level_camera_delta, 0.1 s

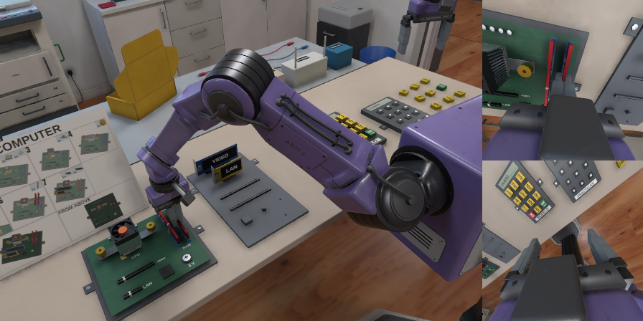R 454 398 945, 0 100 0, 100 0 8, 94. L -224 685 635, 0 100 1, 83 0 55, 5. Base. Camera 718, -5 62 78, 100 8 0

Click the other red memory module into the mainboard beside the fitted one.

R501501500 L500498500500500500515 B500500500
